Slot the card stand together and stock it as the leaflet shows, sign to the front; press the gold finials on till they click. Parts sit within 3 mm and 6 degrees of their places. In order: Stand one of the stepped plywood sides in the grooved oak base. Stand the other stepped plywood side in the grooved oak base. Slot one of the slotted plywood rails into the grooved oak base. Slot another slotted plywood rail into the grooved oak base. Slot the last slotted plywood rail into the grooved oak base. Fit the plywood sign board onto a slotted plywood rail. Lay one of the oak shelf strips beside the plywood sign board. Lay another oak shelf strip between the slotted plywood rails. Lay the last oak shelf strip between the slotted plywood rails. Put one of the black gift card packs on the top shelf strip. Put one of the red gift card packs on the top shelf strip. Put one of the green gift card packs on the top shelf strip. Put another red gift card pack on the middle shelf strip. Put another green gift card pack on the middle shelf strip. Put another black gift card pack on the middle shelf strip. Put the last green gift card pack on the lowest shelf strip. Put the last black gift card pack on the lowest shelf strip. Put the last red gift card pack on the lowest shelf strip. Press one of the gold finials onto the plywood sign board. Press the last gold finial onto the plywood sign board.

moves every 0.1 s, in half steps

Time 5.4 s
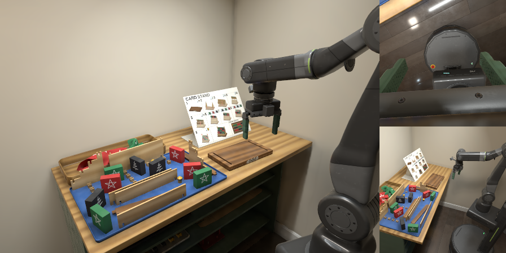C521 R562589454500600500595500530110e601499376

hold
B503503504
B511511515
B521521529
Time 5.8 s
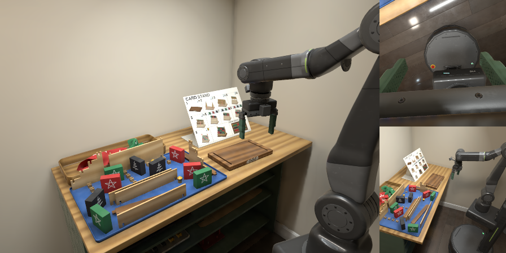C521 R556589454500600500595500533110e599499378

B530531542
B536538551
B539543557
B541544560
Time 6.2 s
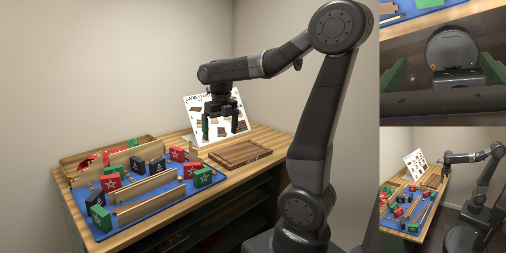C521 R521589455500600500588500547110e577499385

B539542558
B535537551
B528530541
B520521529
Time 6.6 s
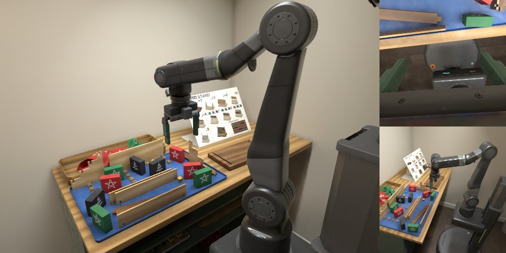C521 R489590451500600500581500559110e554499390

B510510515
hold
hold
hold
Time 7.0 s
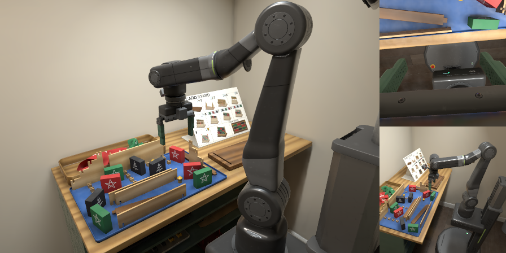C521 R487589450500600500580500560110e550499390

hold
hold
hold
R506508516500500500460
R513518535500500500460
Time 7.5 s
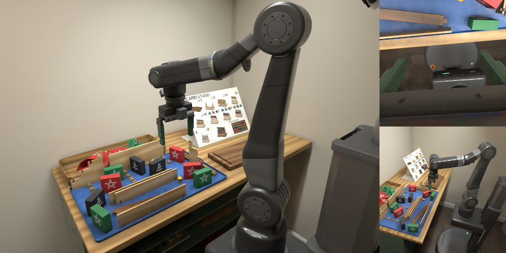C521 R487590451500600500580500560110e549499391

R521532562500500500460
R530544585
R535552600500500500460
R537554606500500500460
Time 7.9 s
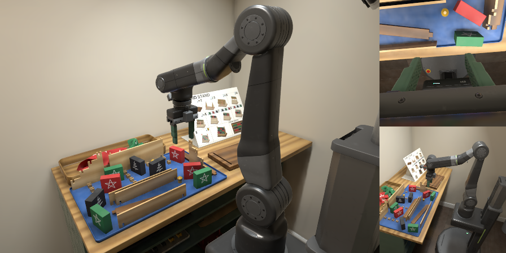C521 R493599468500600499580501560057e540500400

R538556609503500499469
R539556608
R536552601
R533546591
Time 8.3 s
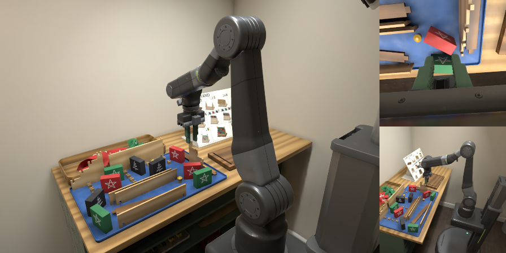C521 R501611491500600500580500560026e531504418

R523534566
R514520540
R508508517
R504502505500498500500
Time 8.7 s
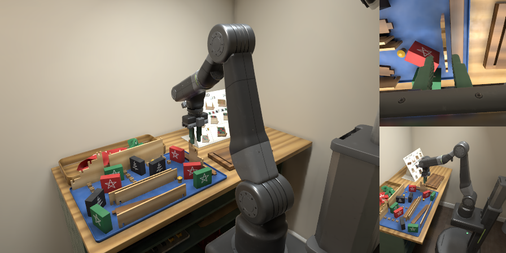C521 R505616501500600500580500560026e528508427

hold
hold
R499498497
hold
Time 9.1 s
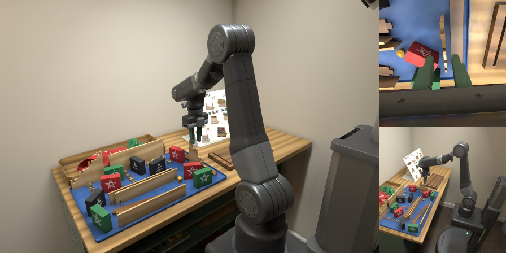C521 R504616502500600500579500561026e528508427

R501496496
R501496496
hold
hold
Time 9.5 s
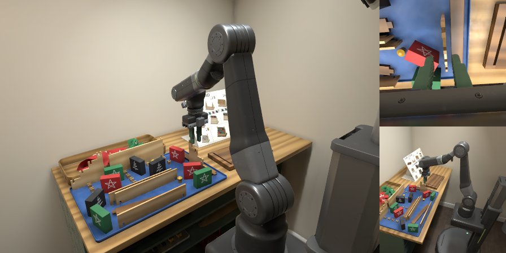C521 R504616501500600500579500561026e528508427

R503518499502502501500
R504536501
R506548499500502500500
R504550498
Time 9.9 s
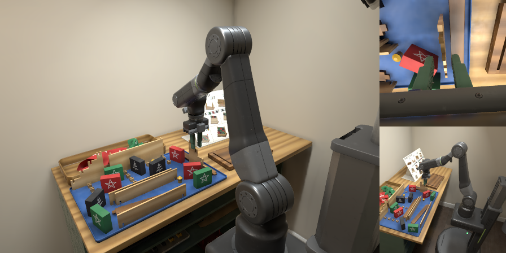C521 R505624501500600500580500560026e527509430

R503548499
R501542498
R501536498
R501530498
